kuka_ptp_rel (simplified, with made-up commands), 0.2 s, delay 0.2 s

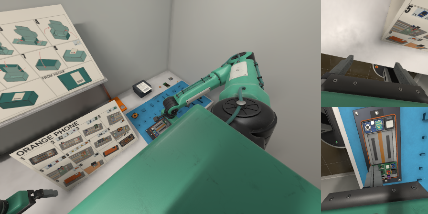R joints 66 73 -108 135 54 -68 -18, 322 -315 44, 0 0 -100, 100 -3 0, 0. L joints 21 71 -35 137 69 -94 56, 365 333 154, 0 0 -100, 2 -100 0, 110. Torso joints 708. Base. Head -42 53. Camera 109 -49 688, 44 -40 -80, -67 -75 0

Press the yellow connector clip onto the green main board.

R: PTP_REL {A1 -0.58, A2 -0.11, A3 -0.21, A4 -0.69, A5 -0.56, A6 0.69, A7 -0.17}
R: GRIP(0.0)
